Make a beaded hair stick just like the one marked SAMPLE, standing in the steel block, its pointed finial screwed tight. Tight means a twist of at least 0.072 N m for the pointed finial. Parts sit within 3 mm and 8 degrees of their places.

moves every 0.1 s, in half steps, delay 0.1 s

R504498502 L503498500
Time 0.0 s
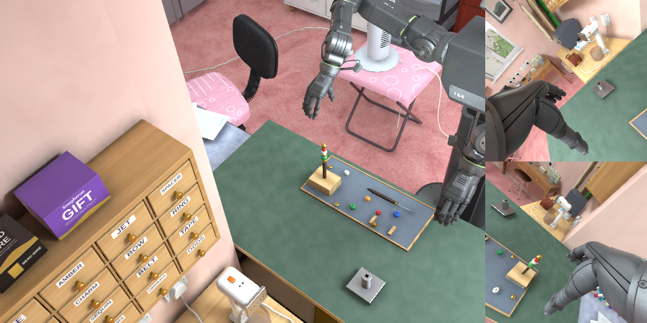C549 R522775539500600500429500429081t513490603i518589604m503590605r489590602l476588586e559735629 L590773434500600500571500571081t513510603i518411604m503410605r489410602l476412586e682726438

hold
Li501500500r500509501l500502501
Lm501500500r500536496l502520506
Li502500500m502500500r502554473l505545497
Lr502545457l506552474
Lr502522461l504534460
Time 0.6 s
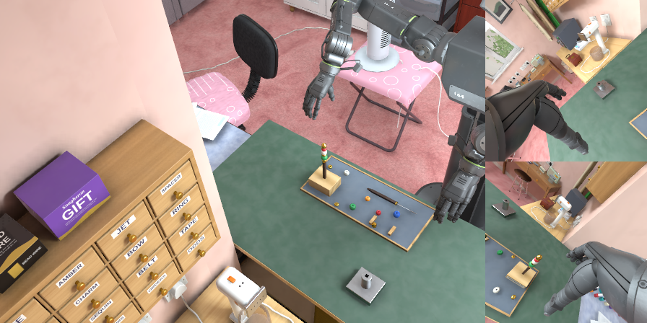C549 R522775539500600500429500429081t513490603i518589604m503590605r489590602l476588586e559735629 L590773434500600500571500571081t513510603i519411604m504410605r489445598l478433591e682726438

Lr501504479l502512467
Ll500501487
Li500501500r500499496l500499495
L505502506500504500500t500494501i500509501m500506500
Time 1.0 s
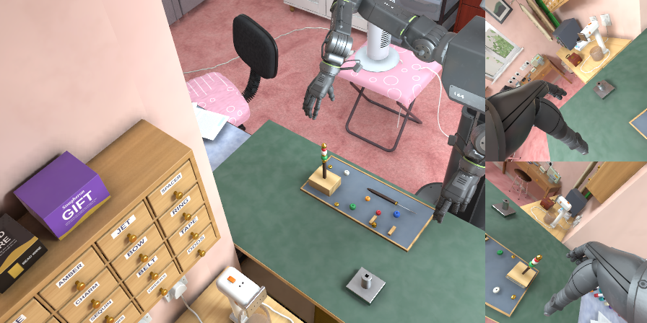C549 R522775539500600500429500429081t513490603i518589604m503590605r489590602l476588586e559735629 L590773434500600500571500571081t513511603i520411604m505410605r492467559l482468552e682726438

L510508510500512500500t500489501i500514501m500512500
L515514519500522500500t500489501i500514501m500512500r500500499
L519522526500534500500t500488500i500512500m500512500
R503498500 L525526532500542500500t500488500i500511500m500512500
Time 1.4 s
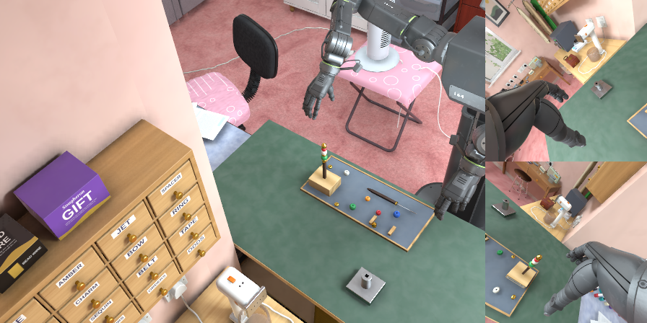C549 R522775539500600500429500429081t513490603i518589604m503590605r489590602l476588586e559735629 L591774436500600500575500567066t513501604i520424605m505421605r492466556l482467550e684727438

L526530536501546501500t500487500i500511500m500512500
L527532538501548501500t500487500i500512500m500512500
L529534539501550501500t500489500i500505500m500512500
L529532539500550500500t500491500i500505500m500505500e534524492
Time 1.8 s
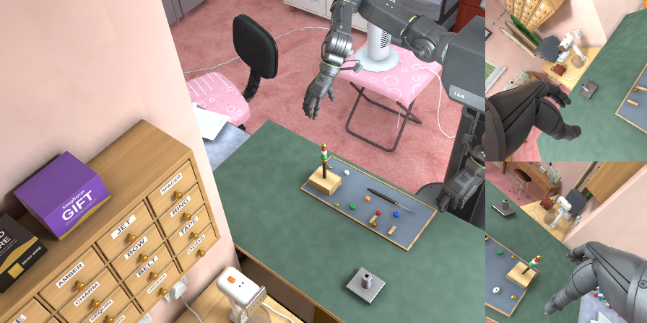C549 R522775539500600500429500429081t513490603i518589604m503590605r489590602l476588586e559735629 L594779441500600500589500546038t513487605i520438606m505435605r492466556l482467550e690732436

L527532540500552500500t500497500m500505500
L527532540500552500500t500501500i500502500m500501500
L527532540501550499500t501492498i500506498m500506498r500500499
L529532539501550499500t500498500i500501500m500501500r500501500
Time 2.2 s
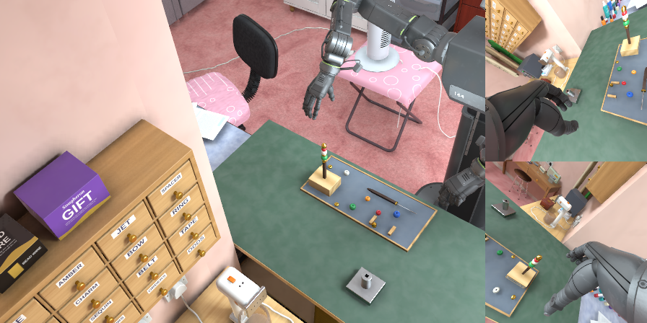C549 R522775539500600500429500429081t513490603i518589604m503590605r489590602l476588586e559735629 L599785448500600499598500518026t513480605i520442606m505442605r492466556l482467550e695736434

L529532539503550500500t500493498i500504499m500503499r500500499
L530534535501550501500t499502501i500498501m500498501r500500501
L530534529501550501500
L532534519500550500500
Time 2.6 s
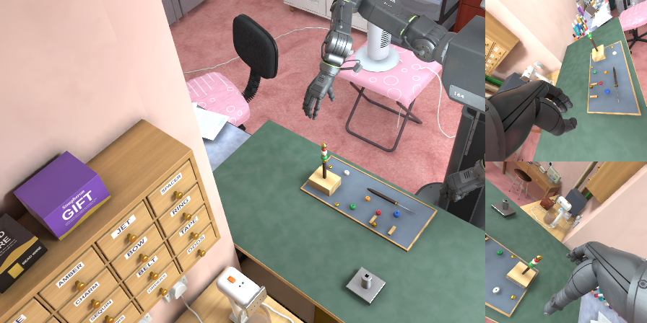C549 R522775539500600500429500429081t513490603i518589604m503590605r489590602l476588586e559735629 L603790454500600500599500489017t513475603i520446605m505445605r492466555l482467550e699741433

L535534511500550500500
L538536503500552500500e518526499
L540538495500552500500r500500499
L543538490501552499500
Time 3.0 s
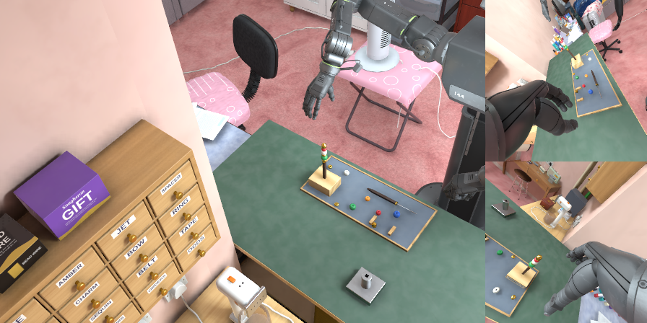C549 R522775539500600500429500429081t513490603i518589604m503590605r489590602l476588586e559735629 L608796456500600500592500461022t512478605i520444606m505443605r492466556l482467550e702747433

L543536490500550500500
L544538489500550500500
L543538490500550500500
L543538487500550500500
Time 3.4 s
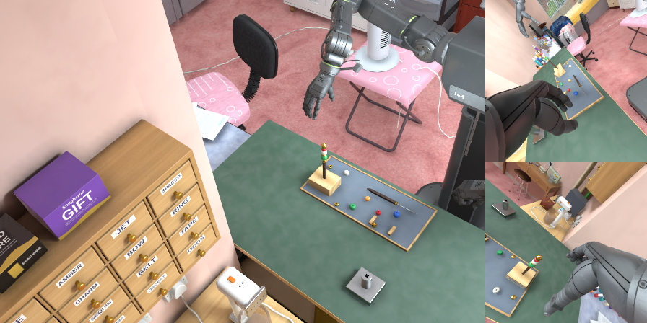C549 R522775539500600500429500429081t513490603i518589604m503590605r489590602l476588586e559735629 L615803455500600500577500436022t512478605i520444606m505443605r492466555l482467550e705752433

L543538487500552500500
L543536487500552500500
L541536488500552500500
L541536488499550499500e489512497
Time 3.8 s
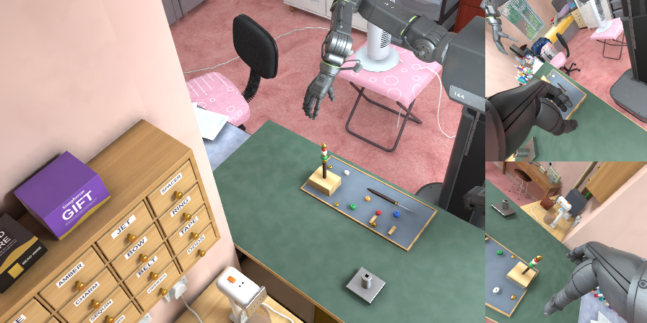C549 R522775539500600500429500429081t513490603i518589604m503590605r489590602l476588586e559735629 L622809452499600500555500416022t512478605i520443606m505443605r492466555l482467550e706756433

L541538488499550499500e487508498
L541538488499550499500
L543538490500550500500
Re500498497 L541536488500550500500e483498497
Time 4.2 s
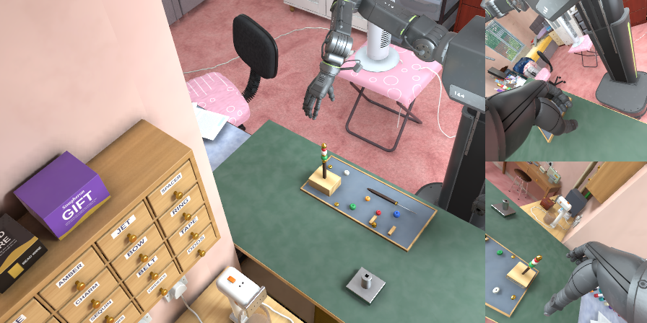C549 R522775539500600500429500429081t513490603i518589604m503590605r489590602l476588586e558735629 L629816450500600500529500404022t512478605i520443606m505443605r492466555l482467550e705758432

L541538488500550500500e477486497
L541538488499552499500e475474496
L541536488499550499500e475476496
L541536488499550499500e469476496
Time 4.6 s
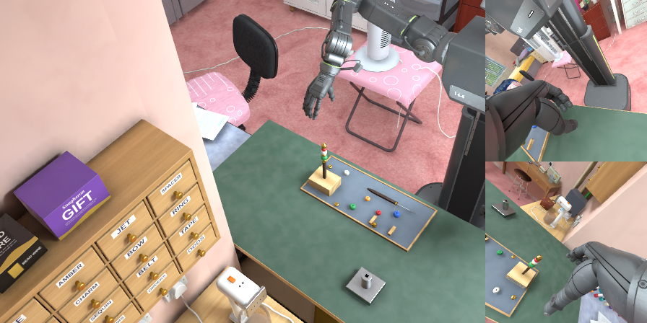C549 R522775539500600500429500429081t513490603i518589604m503590605r489590602l476588586e559735629 L635822448499600500500500400022t512478605i520443606m505443605r492466555l482467550e702757432

L540536490499550499500e472486496
L536538491499550499500e469492496
L531538492500546500500e466496496
L523534495500540500500e470494498
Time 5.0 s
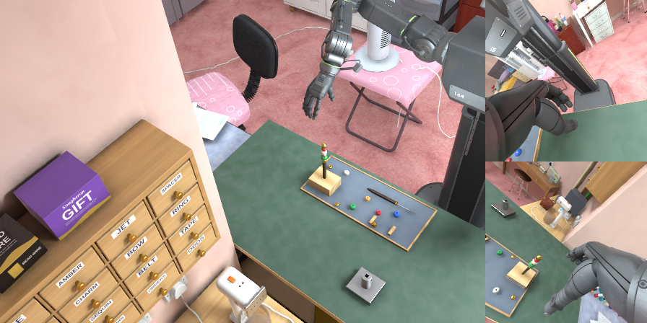C549 R522775539500600500429500429081t513490603i518589604m503590605r489590602l476588586e559735629 L642829446500600500471500404022t512478605i520443606m505443605r492466555l482467550e698754431

L514528498500530500500
L507520499499520499500
hold
hold
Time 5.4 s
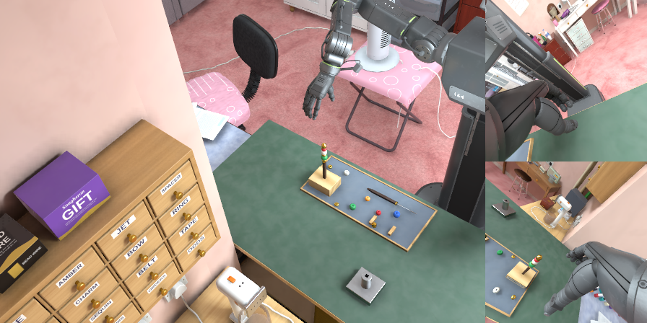C549 R522775539500600500429500429081t513490603i518589604m503590605r489590602l476588586e559735628 L644834445500600500453500412022t512478605i520443606m505443605r492466555l482467550e694754431

hold
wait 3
L503498503
hold
hold
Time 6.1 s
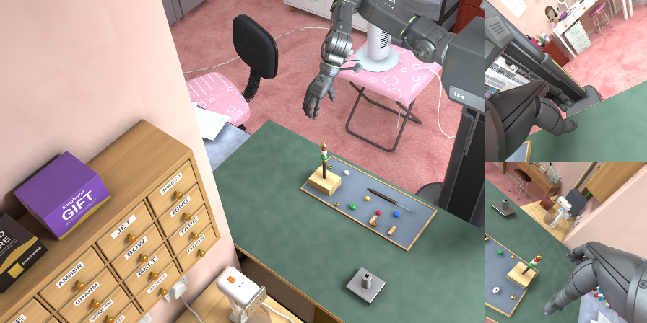C549 R522775539500600500429500429081t513490603i518589604m503590605r489590602l476588586e559735628 L644834445500600500451500413022t512478605i520443606m505443605r492466555l482467550e693754431

hold
B500499499
B501493496
B503482491
B505469484
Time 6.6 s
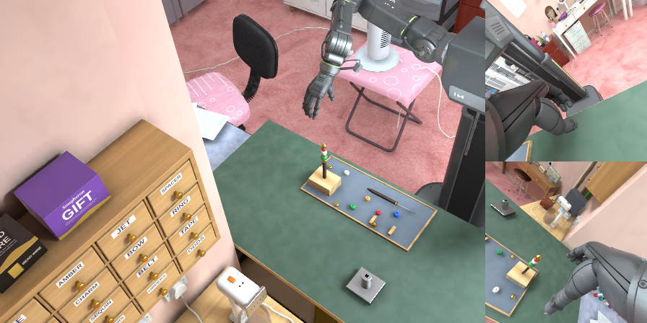C549 R522775540500600500429500430081t513490603i518589604m503590605r489590602l476588586e558735630 L644834445500600500451500413022t512478605i520443606m505443605r492466555l482467550e692754432

B506458478
B506450473
B507443470
B508439468
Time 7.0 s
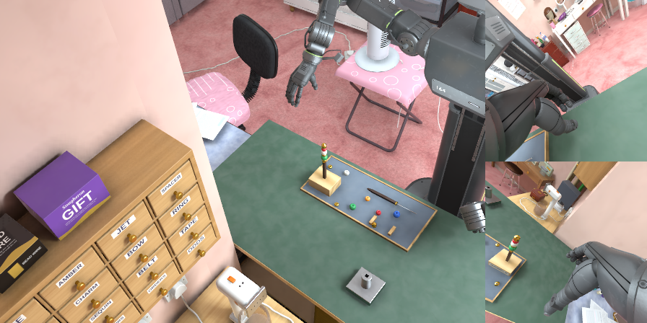C549 R507775558500600500425500434081t513490603i518589604m503590605r489590602l476588586e550735646 L623834457500600500446500416022t512478605i520443606m505443605r492466555l482467550e671754440

B508438468
B507440468
B507444470
B507451474
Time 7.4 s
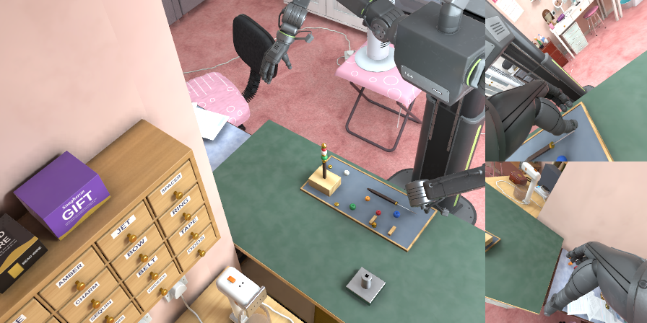C549 R488775590500600500419500441081t513490603i518589604m503590605r489590602l476588586e538735673 L594834478500600500438500421022t512478605i520443606m505443605r492466555l482467550e640754457

B506460479
B504470484
B502482491
hold
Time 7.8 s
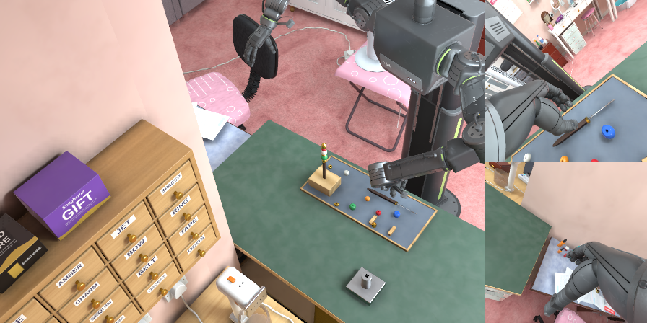C549 R476776613501600500415500447081t513490603i518589604m503590605r489590602l476588586e532735692 L574834494501600500433500426022t512478605i520443606m505443605r492466555l482467550e620754469

hold
hold
hold
hold
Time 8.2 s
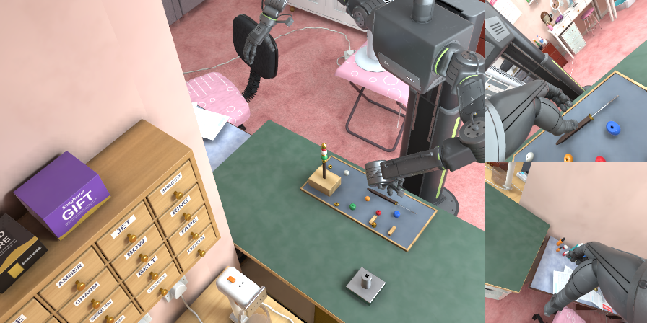C549 R476775614500600500415500447081t513490603i518589604m503590605r489590602l476588586e531735693 L574834495500600500433500426022t512478605i520443606m505443605r492466555l482467550e618754471

hold
hold
hold
hold
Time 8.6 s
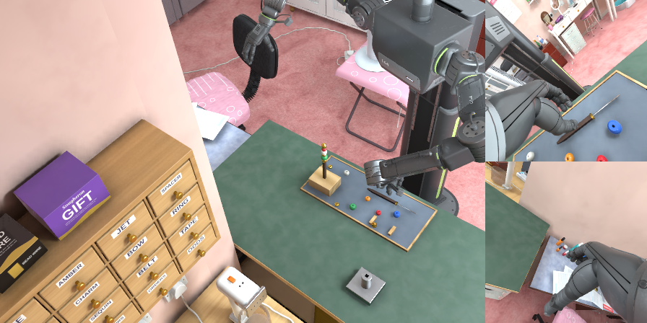C549 R475775615500600500415500447081t513490603i518589604m503590605r489590602l476588586e531735693 L573834496500600500433500426022t512478605i520443606m505443605r492466555l482467550e618754471

hold
hold
L501516501
L500530500
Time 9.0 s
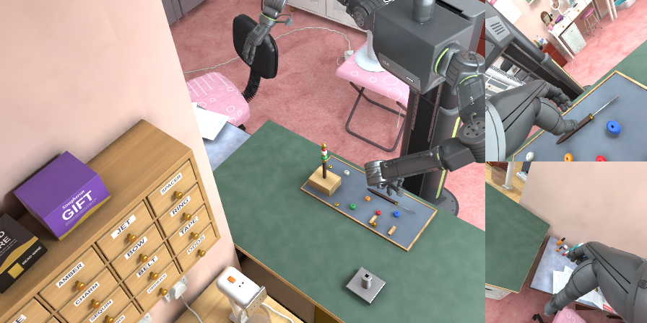C549 R476775614500600500415500447081t513490603i518589604m503590605r489590602l476588586e531735693 L573834495500600500433500426022t512478605i520443606m505443605r492466555l482467550e618754471

L501538499
L501536499
L503526500
L503516500501502501500
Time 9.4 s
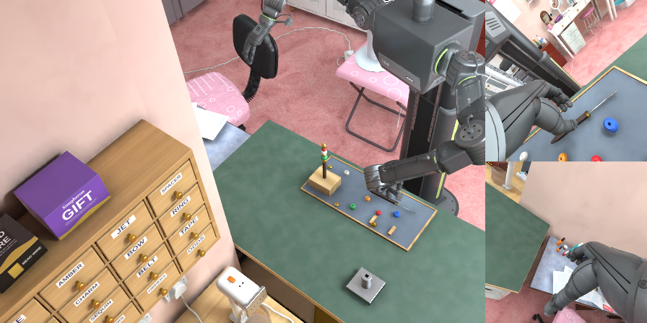C549 R476775614500600500415500447081t513490603i518589604m503590605r489590602l476588586e531735693 L573840495501600500433500426022t512478605i520443606m505443605r492466555l482467550e616757471

hold
hold
hold
L501518504499498501500
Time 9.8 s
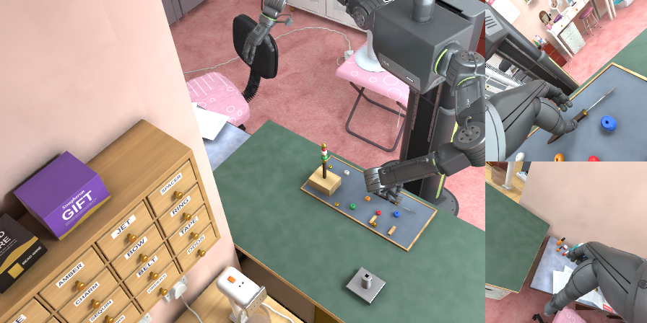C549 R476775614500600500415500447081t513490603i518589604m503590605r489590602l476588586e531735693 L573842495500600501432500426022t512478605i520443606m505443605r492466555l482467550e616758471

L501536507
L501544507e482518504
L501540504
L501526501
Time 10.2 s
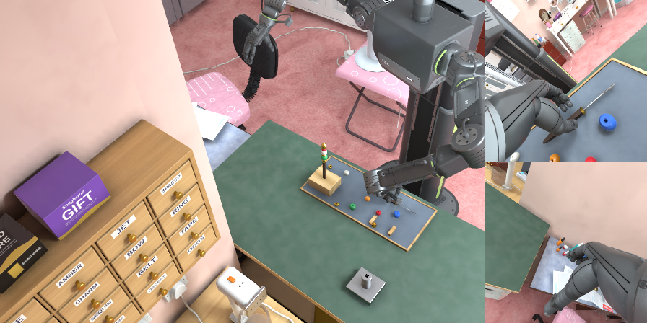C549 R476775614500600500415500447081t513490603i518589604m503590605r489590602l476588586e531735693 L573846496500600500433500426022t512478605i520443606m505443605r492466555l482467550e614760471

hold
hold
Lt500494500i500506500m500505500
hold
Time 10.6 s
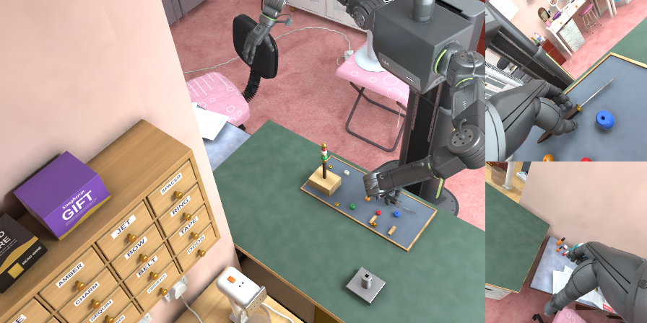C549 R476775614500600500415500447081t513490603i518589604m503590605r489590602l476588586e531735693 L573849496500600500433500426022t512478605i520444605m505443605r492466555l482467550e613761471

Li500506500m500505500
Lt500494500i500508499m500505500
Lt500495500i500508499m500505500
Lt500495500i500508499m500505500
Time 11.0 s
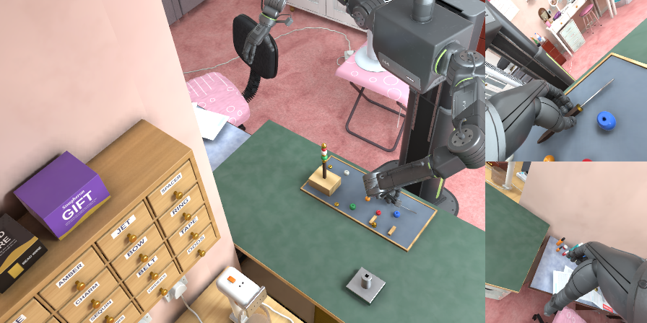C549 R476775615500600500415500447081t513490603i518589604m503590605r489590602l476588586e531735693 L573849496500600500433500426012t512472605i520447606m505449605r492466555l482467550e613761471

Lt500496500i500507500m500506500
Lt500495498i499503499m500503499
Lt501486495i498506497m500505497r500500498l500500499
Lt502478490i497508495m499508495l501500498
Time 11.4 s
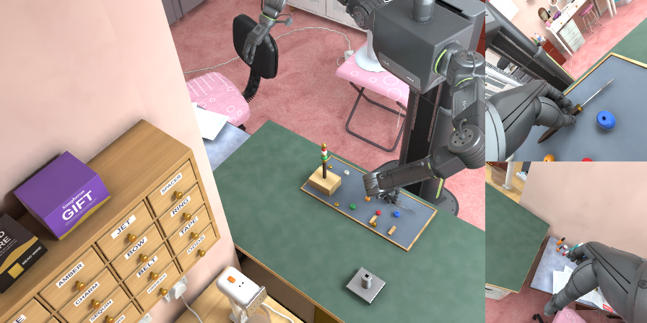C549 R476775615500600500415500447081t513490603i518589604m503590605r489590602l476588586e531735693 L573849496500600500433500426005t512471606i521453607m505453606r492466555l482467550e613761471

Lt503477490i497510495m499509495r500500497
Li498511496m499510495l501500498
Lr500500498l500500498
Lr500500498l500500498
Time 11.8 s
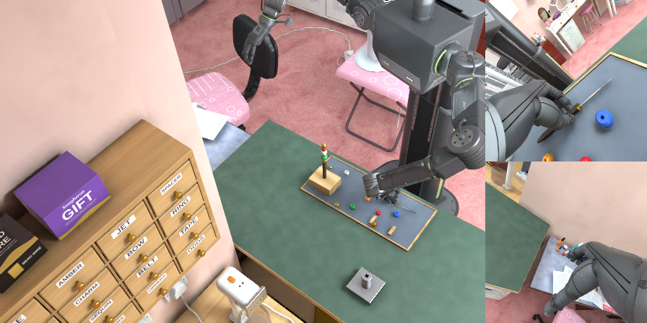C549 R475775614500600500415500447081t513490603i518589604m503590605r489590602l476588586e531735693 L573849496500600500433500426004t512469604i519452605m505452605r492466553l482467548e613761471

hold
Lr500500498l500500498
L503500500
L503486500r500500498l500499498
L503468497500498500500
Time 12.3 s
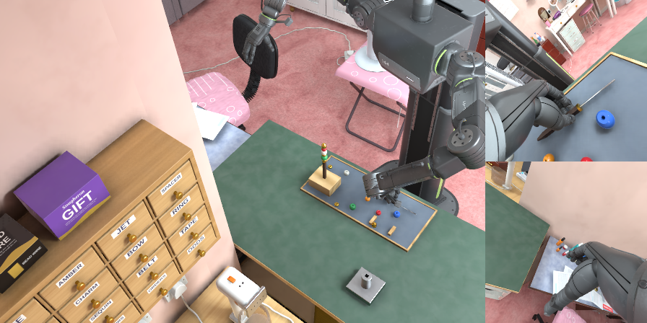C549 R476775614500600500415500447081t513490603i518589604m503590605r489590602l476588586e531735693 L573849496500600500433500426004t512469604i520453605m505452605r492467550l482467545e613761471

L500454494496488501500
L497448489493478504500r500499499l500499499
L495456486490466507500e538472494
L496464484488458508500e540474495
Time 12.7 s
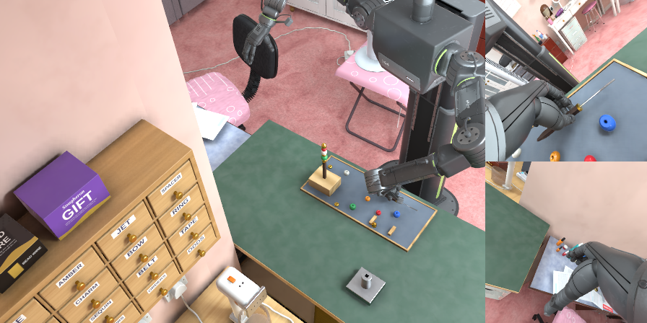C549 R476775614500600500415500447081t513490603i518589604m503590605r489590602l476588586e531735693 L573843495499600498437498422004t512469604i520453606m505452605r492466548l482466544e616758471

L496470484488454508500
L493474484488452511500r500499499
L493474484490452512500
L495476483490452512500e555504497
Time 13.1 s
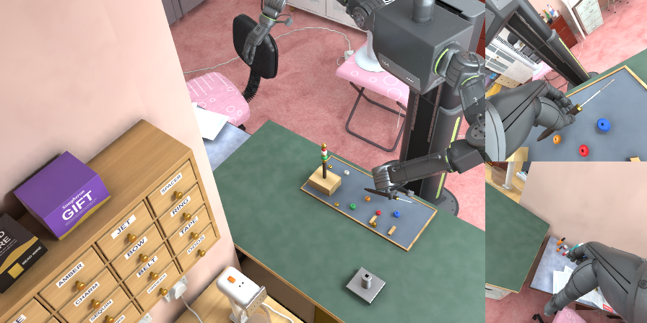C549 R476775614500600500415500447081t513490603i518589604m503590605r489590602l476588586e532735693 L571838492495599490458489410004t512469604i520453606m505452605r492465548l482465543e624754470

L493476481490454515500e559510499
L495476480490454515500e564518500
L494478479491454517500
L494478479491452517500
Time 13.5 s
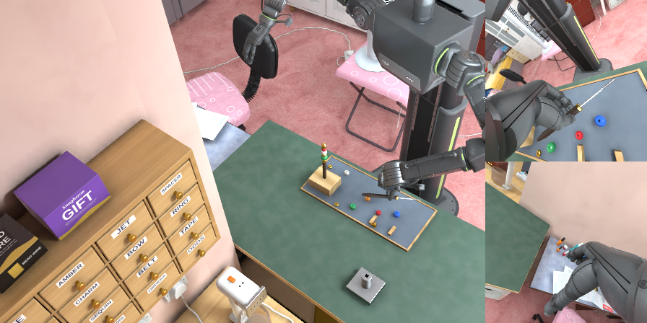C549 R476775614500600500415500447081t513490603i518589604m503590605r489590602l476588586e531735693 L570834489491598483485481403004t512469604i520453606m505452605r492465547l482465543e634755469

L494476479492454518500
L492476477491454520500
L492478477492454521500
L492478477492454521500
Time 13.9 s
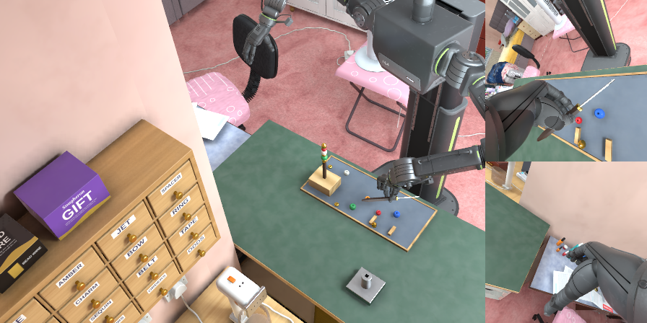C549 R476775614500600500415500447081t513490603i518589604m503590605r489590602l476588586e531735693 L568830485487596475514477404004t512469604i521453606m505452605r492465547l482465543e643757470

L491478476494454522500
L491478476495456524500
L491480476495456524500
L491480476495456524500
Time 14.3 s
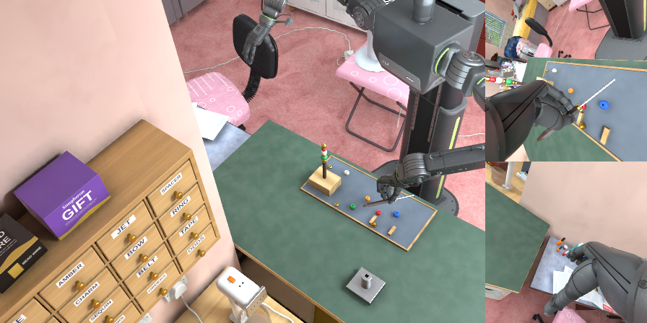C549 R476775614500600500415500447081t513490603i518589604m503590605r489590602l476588586e531735693 L566826480483593467541477412004t512469604i521453606m505452605r492465547l482465543e651758472

L489480474495458527500
L491480473496458528500
L491482473496458528500
L491482473498458530500
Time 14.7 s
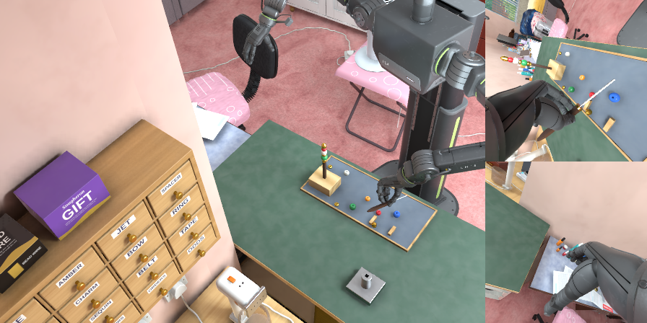C549 R476775614500600500415500447081t513490603i518589604m503590605r489590602l476588586e531735693 L564823476479589460565482426004t512469604i521453606m505452605r492465547l482465543e658759474

L489482471498460530500
L489482471499460531500
L489482471499460531500
L488482473500460533500
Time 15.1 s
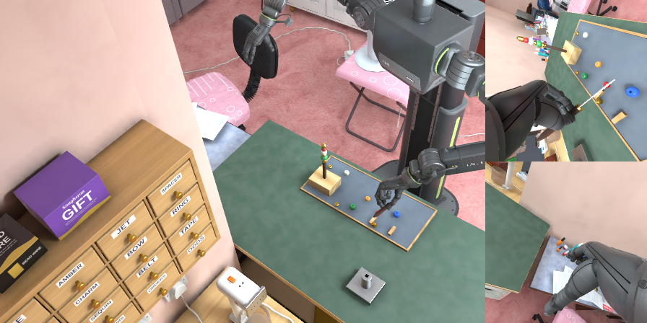C549 R476775614500600500415500447081t513490603i518589604m503590605r489590602l476588586e531735693 L562820470475585454583494444004t512469604i521453606m505452605r492465547l482465543e662761476

L489482471499462534500
L489484471500462535500
L489484471500462535500
L489484471503464535500
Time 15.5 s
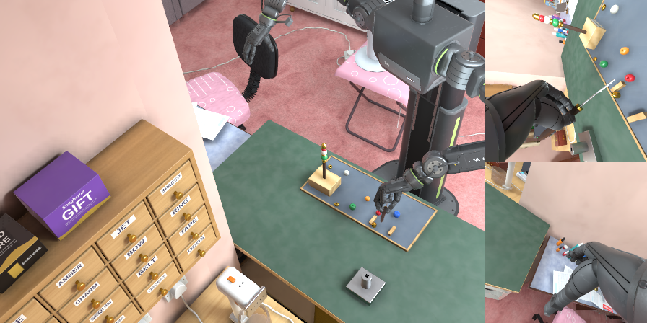C549 R476775614500600500415500447081t513490603i518589604m503590605r489590602l476588586e531735693 L559818465471580448593511464004t512469604i521453606m505452605r492465547l482465543e665762477

L488484470503464535500
L488484470502464537500
L488484470503466538500
L487484471503466541500
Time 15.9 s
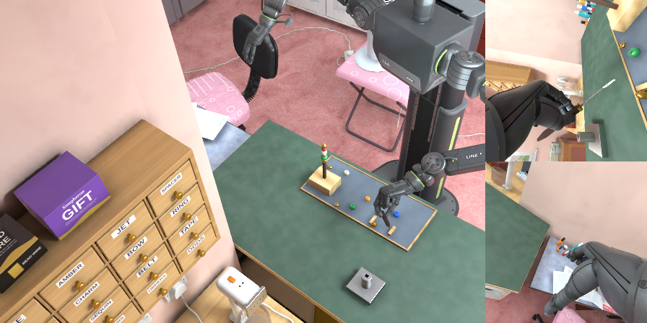C549 R476775614500600500415500447081t513490603i518589604m503590605r489590602l476588586e531735693 L557815460467575443594530484004t512469604i521453606m505452605r492465547l482465543e664762476

L488486470505468540500
L488486473506468541500
L488486473506470541500t504479491i497512495r499499500e464502485
L489488471506470541500
